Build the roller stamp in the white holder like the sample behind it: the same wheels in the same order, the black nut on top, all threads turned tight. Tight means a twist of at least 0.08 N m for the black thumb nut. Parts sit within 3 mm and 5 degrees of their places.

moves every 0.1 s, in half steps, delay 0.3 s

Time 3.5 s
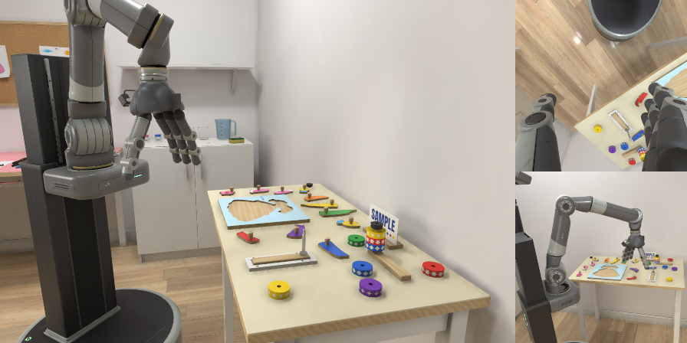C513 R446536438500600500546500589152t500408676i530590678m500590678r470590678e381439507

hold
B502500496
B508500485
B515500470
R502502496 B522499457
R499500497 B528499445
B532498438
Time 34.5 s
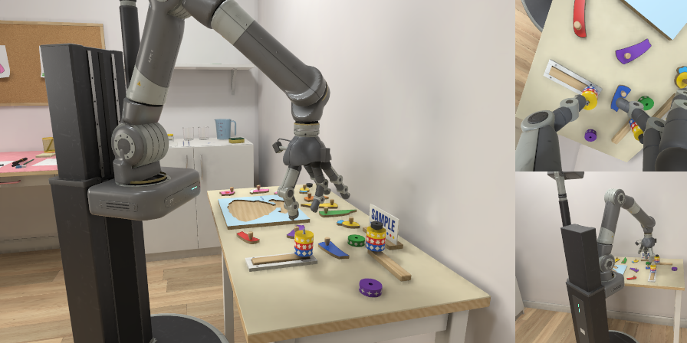C513 R529566451500600500573500568050t500462676i530623659m500536678r470625657e451440471

R521502625502456501500t500503500i500500499m500494499r500498502
R521500627502456501500i500502498m500498500r500501500
R521500625503458499500i500501499m500495499r500499501
R521500625503458499500i500504496m500501500r500500499e529512533
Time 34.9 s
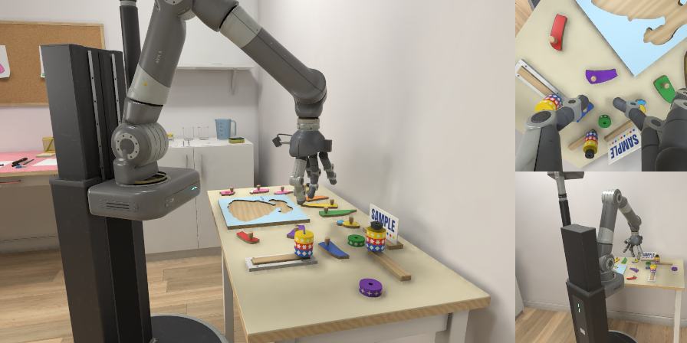C513 R534566483500600499545501589042t500466676i530623659m500531678r470624657e453441478

R521500625500456500500i500505496e533516534
R521500627500456500500m500502501r500504497e539518530
R521500625503458499500r500505496
R521500625503458499500i500501499
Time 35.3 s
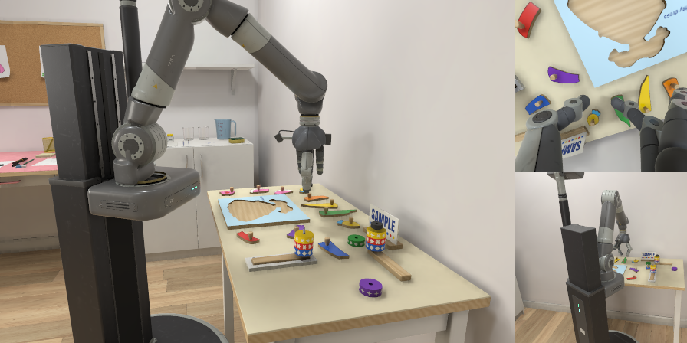C513 R538566508500600500517500599037t500468676i530621660m500528677r470621660e458443483

R521500625500458500500r500501499
R521500625501456498500
R521500625503456499500
R521500625503458499500
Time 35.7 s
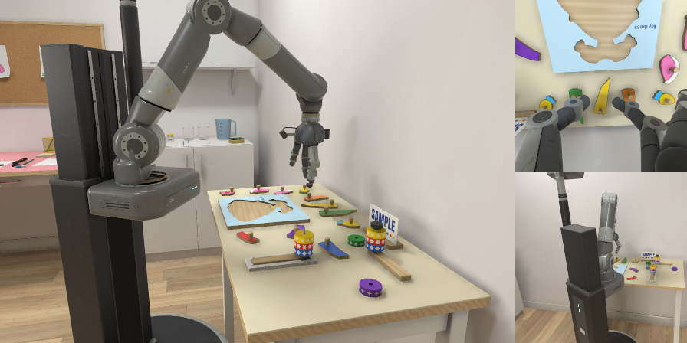C513 R543566540499600499479501598038t500468676i530625657m500530678r470625657e471450493

R521500627501458498500
R520500624501458498500
R520500624501458498500
R522504619501462498500
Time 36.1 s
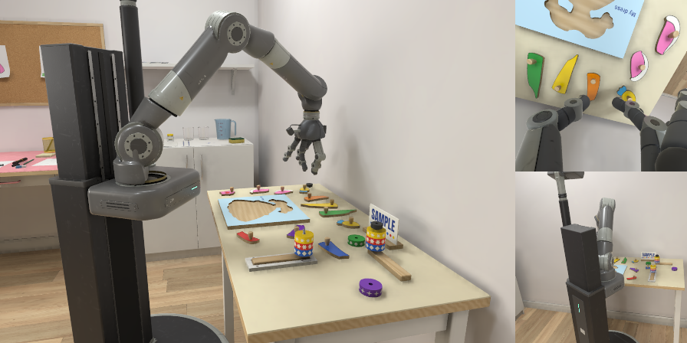C513 R547566565499600500451500587038t500468676i530625657m500530678r470624657e479457501

R517520599503474499500
R513540574503484499500
R508558541501492498500
R504568517
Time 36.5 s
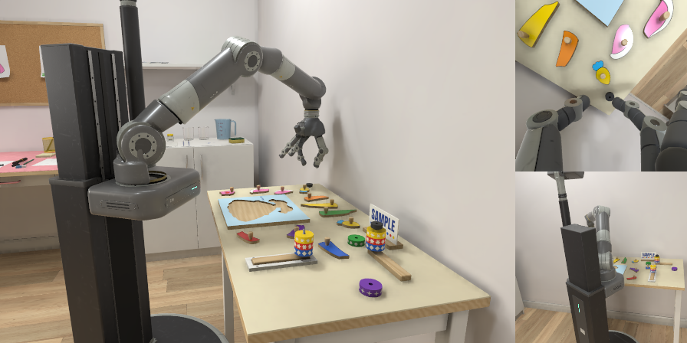C513 R551567592500600499427500569038t500468676i530625657m500530678r470624657e488472518

R503556503
R501534498
R499514497
hold
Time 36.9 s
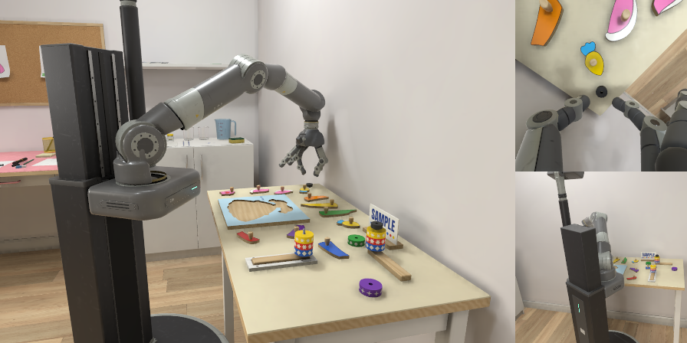C513 R552580600500600499424500565038t500468676i530625657m500530678r470624657e492484527

hold
hold
R500506500
R501514503t500499500m500499500
R501524503t500503500i500498501m500494499r500499501
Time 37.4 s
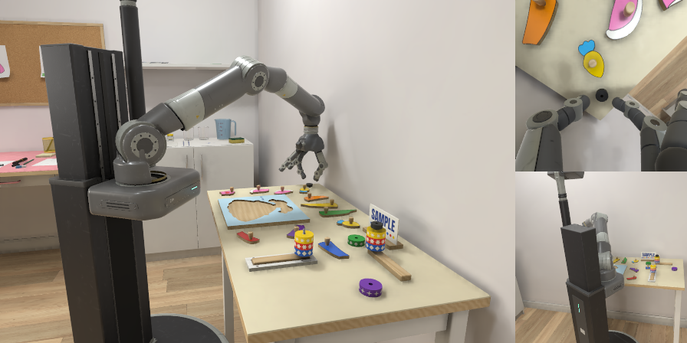C513 R553583600500600500424500565038t500468676i530625657m500530678r470624657e492485527

R499530502i500499500m500496500r500500499
R500526500t500511500i500501500m500495500
R500518500m500496500r500501499
Rt500504500m500495500
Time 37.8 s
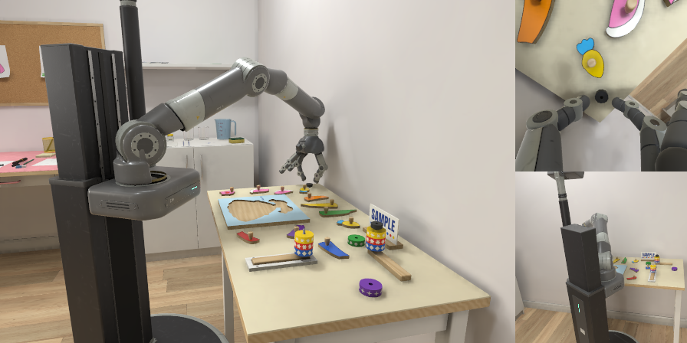C513 R553586600500600500424500565037t500468676i530624657m500529678r470624657e493487528

R500502500m500499500
Rt500502499i500498502m500494498r500498502
Rt500506498i500494505m500489496r500493506
Rt500510497i500493506m500486495r500493506
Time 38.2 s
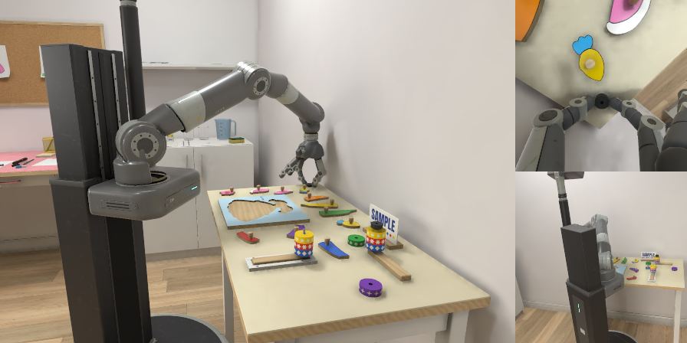C513 R553591601500600500424500565024t500476676i530625657m500524678r470625656e494489528

Ri500492506r500492506
R500498500i500492506m500487496r500492506
R500488500i500492506r500492506
R498474499i500492505r500492505
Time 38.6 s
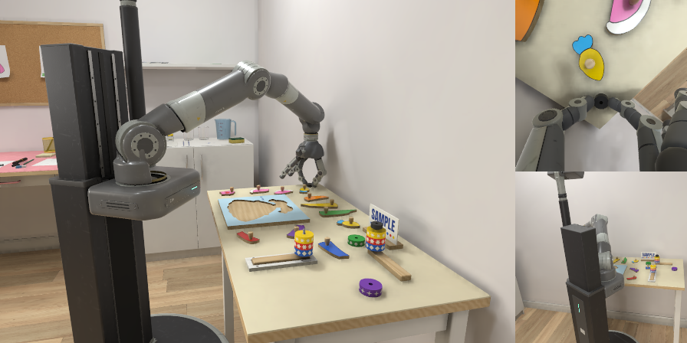C513 R553591601500600500424500565022t500476675i530620660m500522677r470620661e494489528

R498448499i500492505r500492505
R500426496i500492505r500492505
R498412484i500492505r500492505
R494412464i500492505r500492505
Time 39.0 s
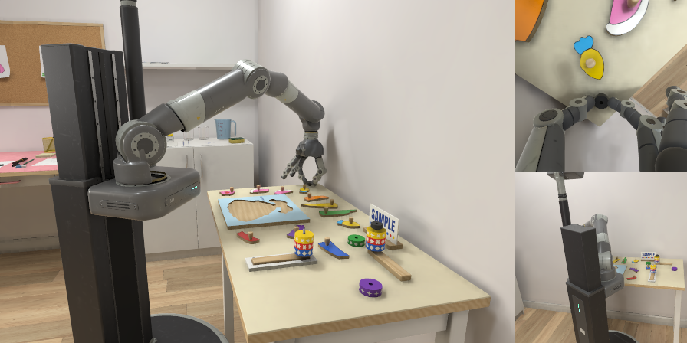C513 R553588601500600500424500565022t500477675i530611667m500522677r470611667e493488528

R488432433i500491504r500493504
R485460406
R483484385
R480496377
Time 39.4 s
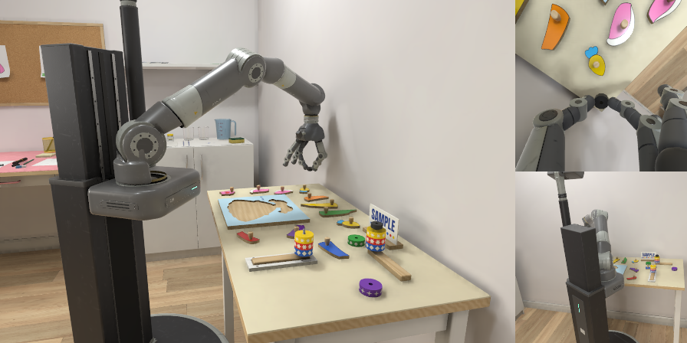C513 R552568595501600500424500565022t500477675i530601674m500522677r470600674e488474520

R479498375
R479500373
R479500375
R479500375
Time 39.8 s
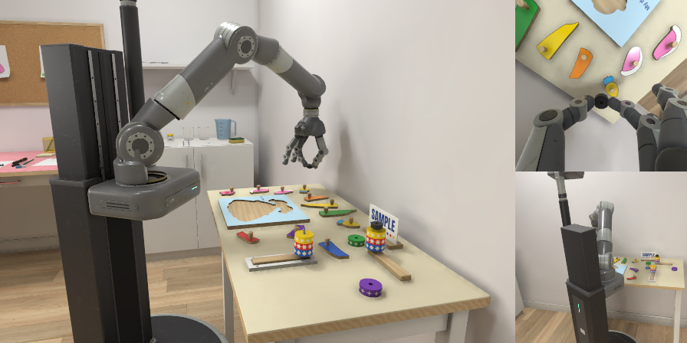C513 R548565573501600500424500565022t500477675i530595676m500522677r470598676e483462506

R479500375
R479500373
R480500376
R480500376
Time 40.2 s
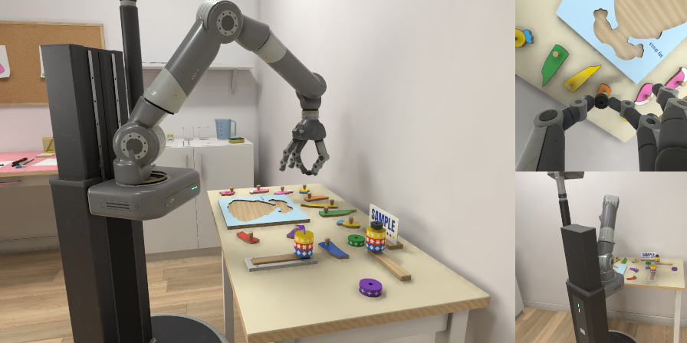C513 R544565545501600500424500565022t500477675i530595676m500522677r470597676e473451490

R480498376
R479498375
R479500375
R479500375
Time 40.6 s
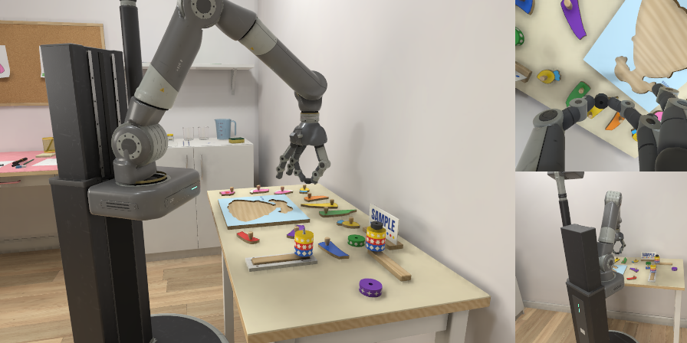C513 R540565516501600500424500565022t500477675i530595676m500522677r470597676e463445480

R480500376
R480500376
R479500375
R480500376
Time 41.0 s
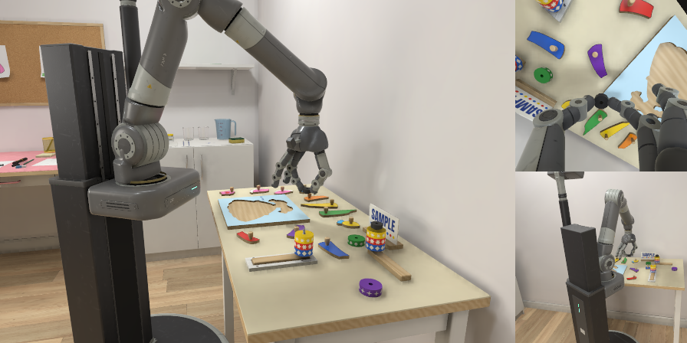C513 R535565485500600500424500565022t500477675i530595676m500522677r470597676e452441472

R481500380
R482502392
R486506413
R489512436
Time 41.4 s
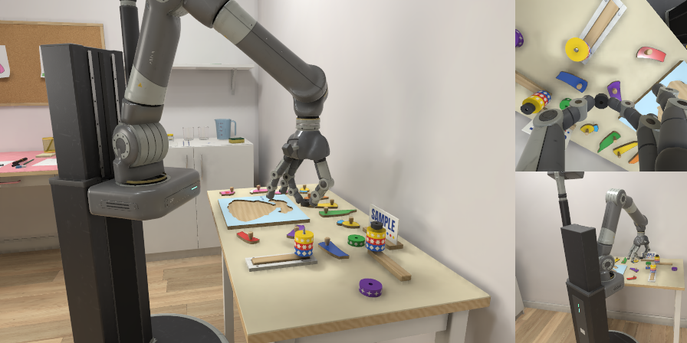C513 R531565460500600500424500565022t500477675i530595676m500522677r470597676e449440467

R494518464
R499518488
R499510497
hold
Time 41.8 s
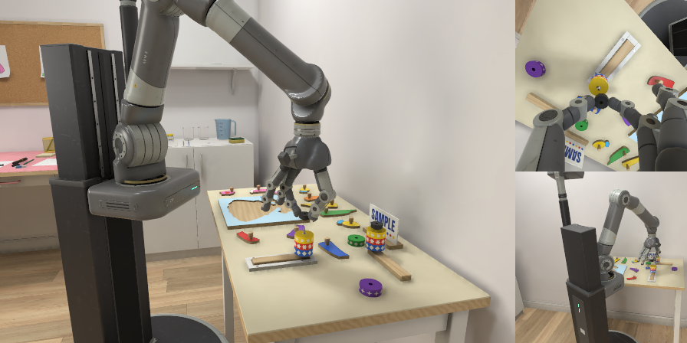C513 R528567439500600500424500565022t500477675i530595676m500522677r470597676e450442461

R500500500
hold
hold
hold
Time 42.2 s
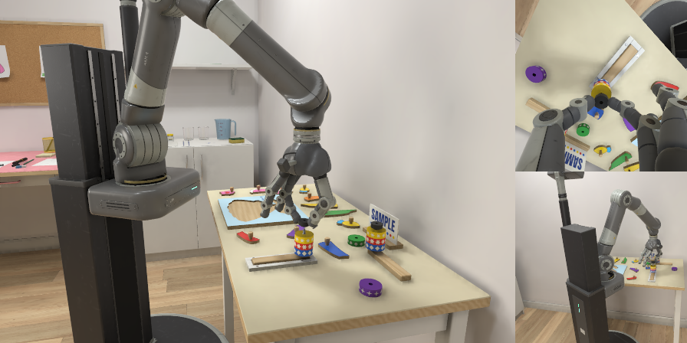C513 R527569438500600500424500565022t500477675i530595676m500522677r470597676e450442460

R499502502497500497500
R499506502494500493500
R497510501
R498512499
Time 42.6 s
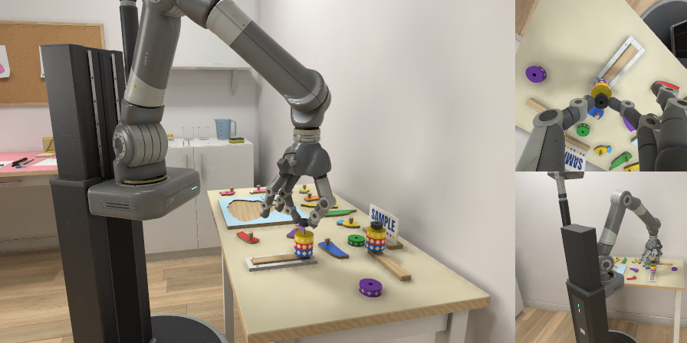C513 R528569438501600499424501565022t500477675i530595676m500522677r470597676e450442461

R500512500
R500510500
R500506500
hold
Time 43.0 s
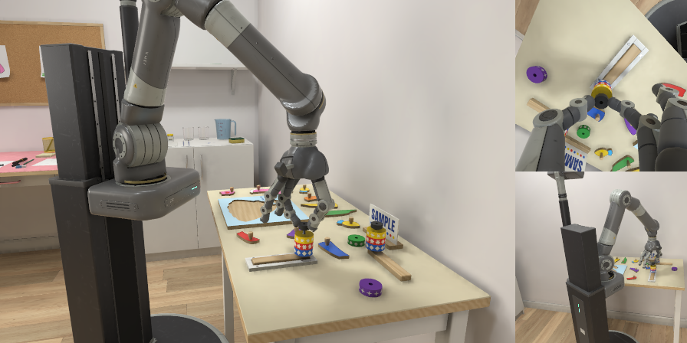C513 R527571438503600497424504565022t500477675i530595676m500522677r470597676e450442461

hold
Rt500507497m500491497r500499500
Rt500502499m500497499
Rt500499500m500501500r500501500
Rt500498500m500502500r500501500
Rt500497500m500503500
Rt500497500
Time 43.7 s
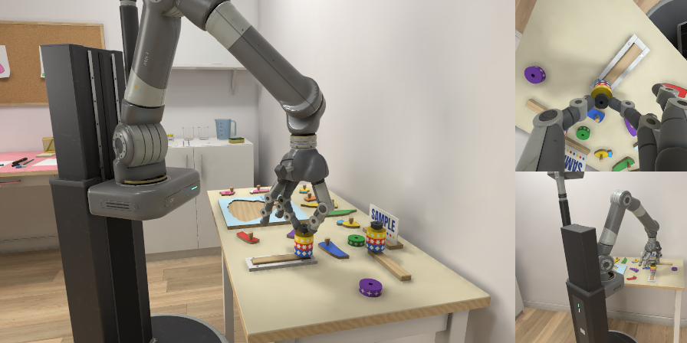C513 R527572438503600497424504565024t500476675i530595676m500523678r470597676e450442461

Rt500497500i500502499r500501499
Ri500513493r500513492
Rt500498500i500520489m500501500r500520487
R500500500503500503500i500518490r500520487
R500502500506500507500i500514491r500515489
Ri500511491r500509493
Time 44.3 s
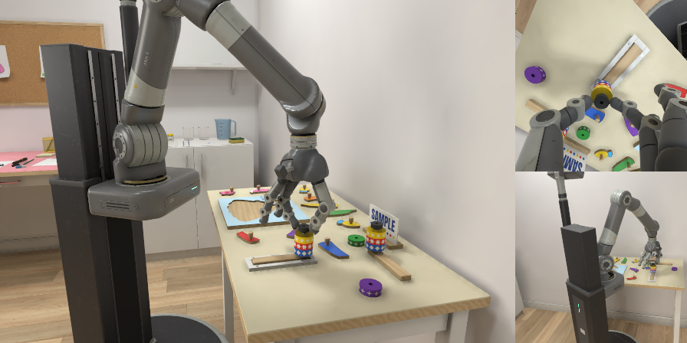C513 R527572438503600497424504565030t500472676i530601672m500526678r470603672e450442461

Ri500509493r500506495
hold
hold
hold
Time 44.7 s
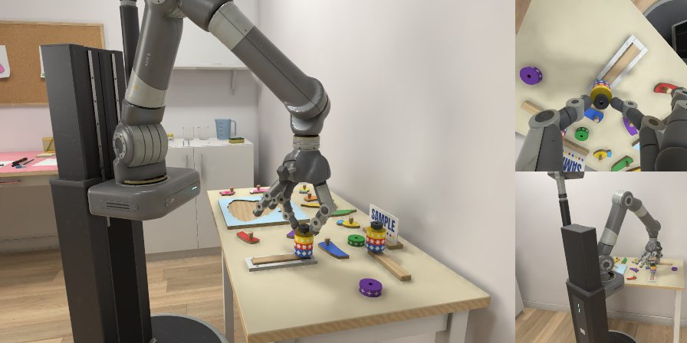C513 R527573438500600500424500565032t500471676i530622659m500527678r470623659e452443459

Rt500503499m500496499r500499501
R502500501t500501500m500499500r500500499
Rt500503499m500496499r500499501
Rt500506499i500496503m500491498r500496503
Rt500501500i500500499m500499500r500502498
Rt500502500i500499501m500496499r500501499
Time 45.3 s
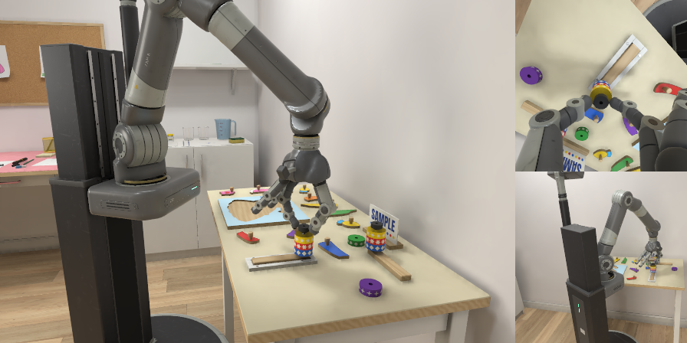C513 R527573439500600500424500565029t500472675i530624657m500525677r470624657e452443459

Rt500505498i500499501m500491497r500494505
Rt500507498i500495504m500488496
R500500500500506500500t500508498i500492506m500488497r500492506
R500500500500544500500t500508498i500492506r500492506
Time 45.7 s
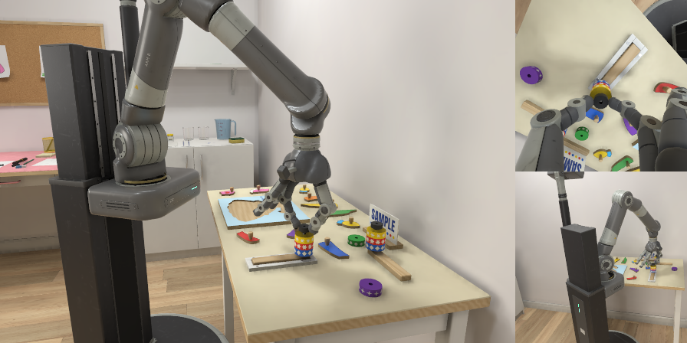C513 R528573439500600500424500565025t500474675i530620662m500522677r470623658e452443459

R500500500500584500500i500493505r500492505
R500500500500600500500t500509498i500493505m500488496r500492505
R500500500500602500500r500492505
R500500500500604500500i500497502r500492505
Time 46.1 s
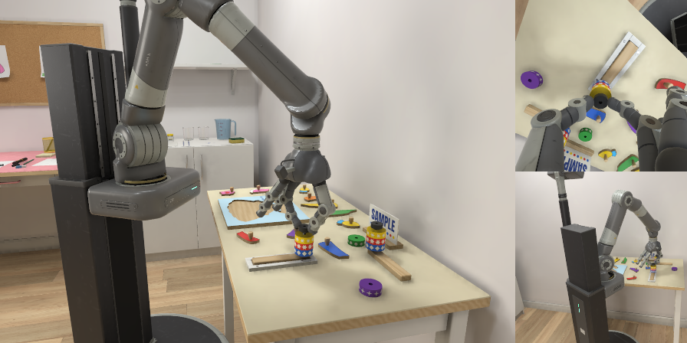C513 R528573439500600500434500575022t500475675i530613667m500521677r470614666e452443460

R500500500500604500500i500500499m500487496r500492505
R500500500500602500500
R500500500500602500500i500499500r500497501
R499500502500604500500i500494503
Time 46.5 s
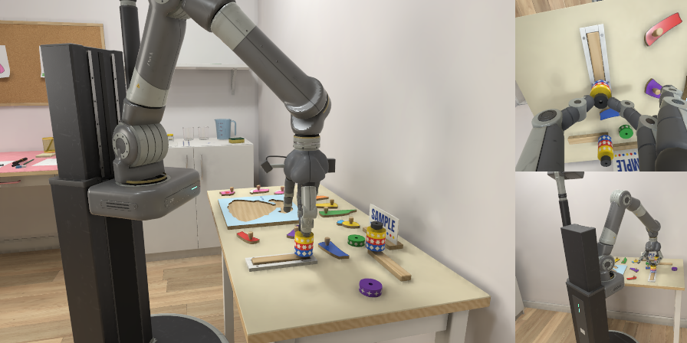C513 R528573439500600500508500600022t500476675i530607671m500521677r470604672e454443463

R500500500500602500500i500492505
R500500500500602500500i500493504r500497501
R500500500500602500500
R500500500500602500500
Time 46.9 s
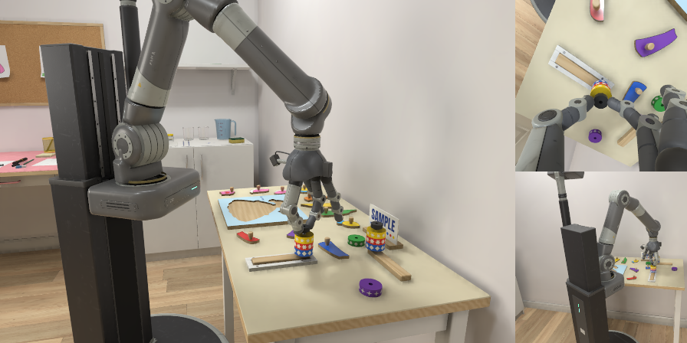C513 R528572439500600500577500564022t500476675i530605671m500521677r470598675e455442466

R500500500500604500500
R500500500500604500500
R500500500501602498500
R500500500500602500500
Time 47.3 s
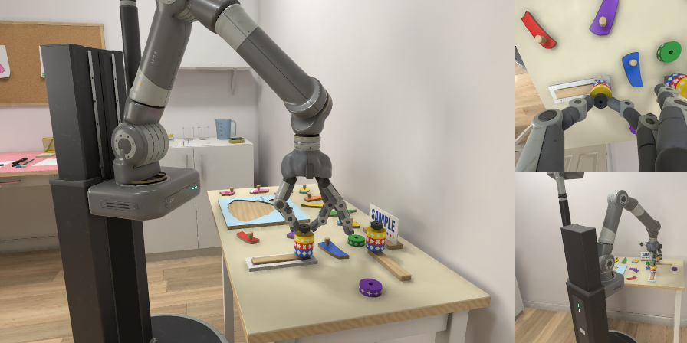C513 R528572438500600500599500490022t500476675i530599675m500521677r470596676e456443469

R500500500500602500500
R500502500498602499500
R498500499500602500500e509502524
R500500500500604500500
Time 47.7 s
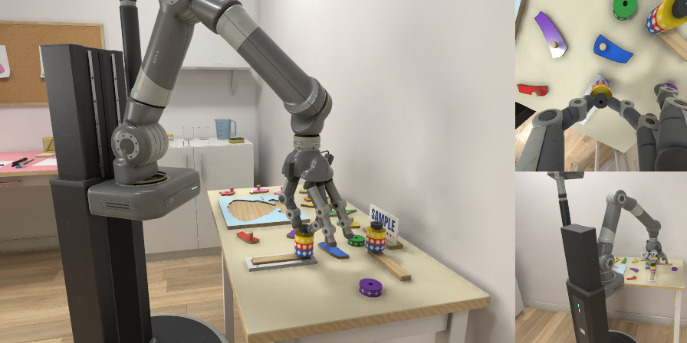C513 R528572438500600500562501421022t500476675i530599675m500521678r470596676e458443472

R500502500500602500500
R497500501500602500500
R499500502500602500500
R500500500500602500500
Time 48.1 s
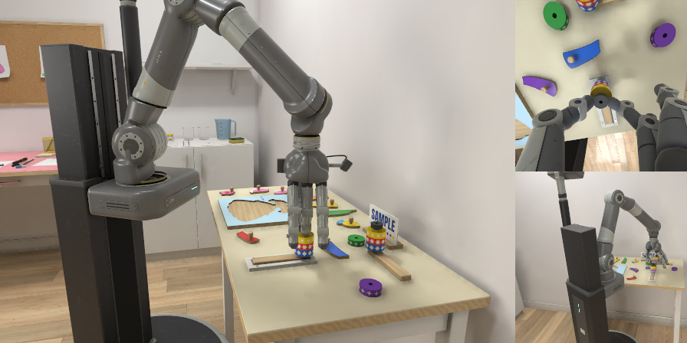C513 R528573438500600500476500403022t500476675i530599675m500521678r470596676e460443478

R500500500499602502500
R500502500499604502500
R500502500500604500500
R500500500500602500500
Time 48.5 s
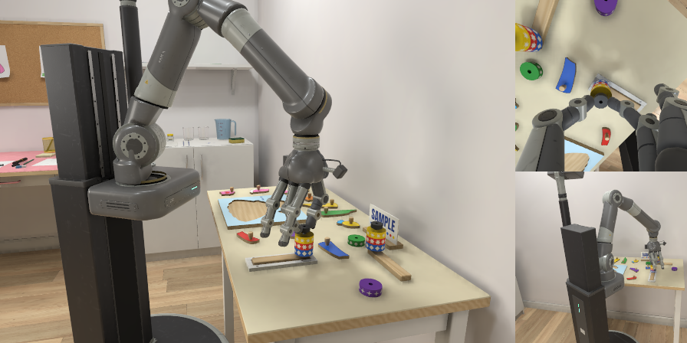C513 R527573438500600500420501441022t500476675i530599675m500521678r470596676e461444481

R500500500500602500500t500506498i500499500m500490497r500499500
R501500503500602500500t500502499m500497499
R499500502499594502500t500499500i500501500m500501500r500501500
R500502500499558502500t500498500i500501500m500502500r500501500
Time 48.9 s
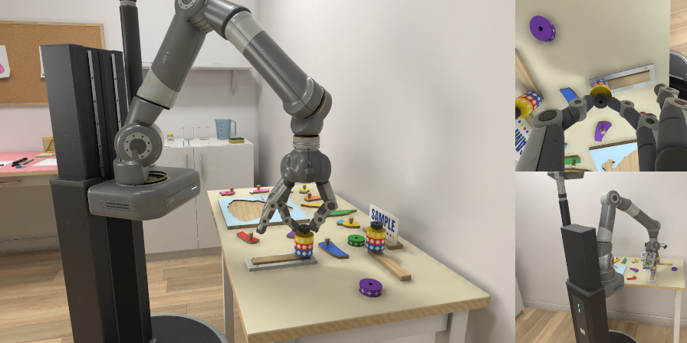C513 R527573438500600501401500517022t500476675i530599675m500521678r470596676e464445486

Rt500497500m500503500
R500500500500502500500t500497500
R500500500
Ri500508495m500502500r500509495
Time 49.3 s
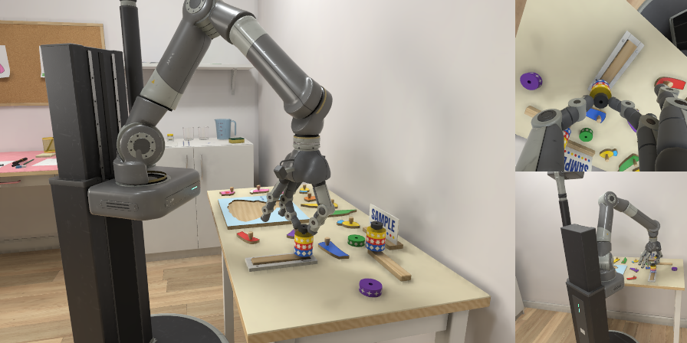C513 R528573439500600500432500573025t500475675i530599675m500523678r470596676e467447493

R498500499500492500500t500499500i500514491r500517490
R498500499500454500500i500519487r500519488
R498500499500412500500i500516489m500501500r500516489
R499498497500394500500i500513490r500512491
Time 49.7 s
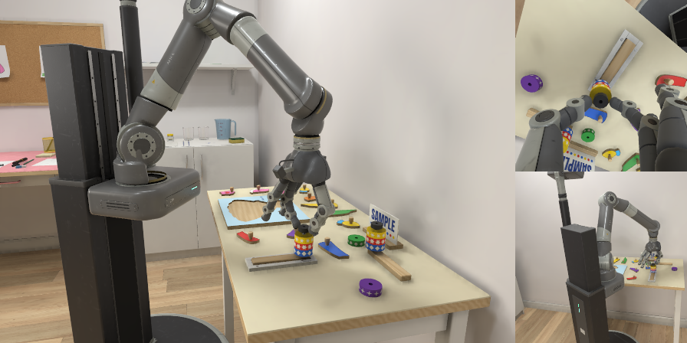C513 R528573439500600500432500573030t500472676i530602673m500525678r470600674e467447493

R501498498500392500500r500508494
R503500499501392498500i500504496r500506496
R500500500500394500500r500504497
R500500500500396500500i500502499
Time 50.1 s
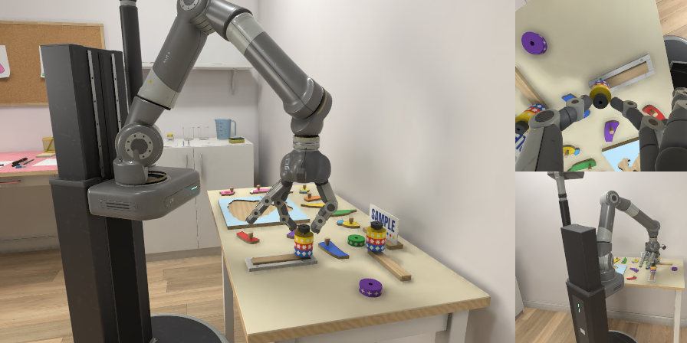C513 R527573438500600500400500506032t500471676i530622659m500527678r470620660e463445486

R500500500500398500500
R500500500500398500500r500502498
R500498500500398500500r500504496
R500498500502398501500
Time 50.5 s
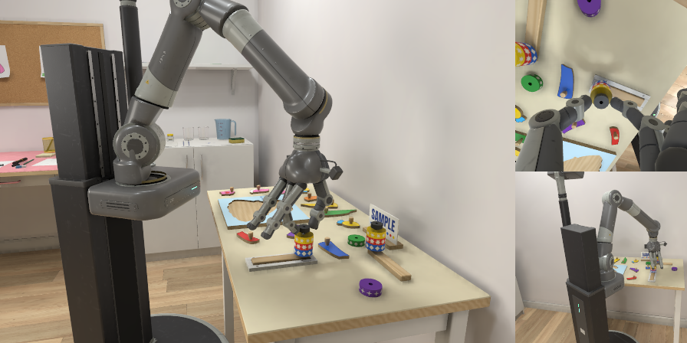C513 R527573438500600500428500431032t500471676i530625657m500527678r470622660e461444481

R501500498502398501500
R501502498500398500500
R500500500500400500500
R499500502500398500500
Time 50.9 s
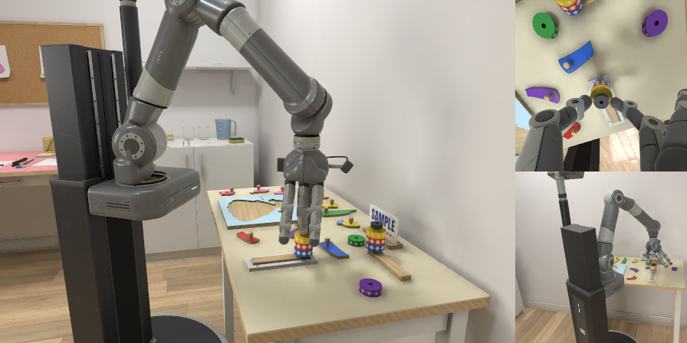C513 R528573438500600500499500400032t500471676i530625657m500527678r470622659e459443476

R500500500500398500500
R500500500500398500500
R500498500502398501500
R500498500502398501500
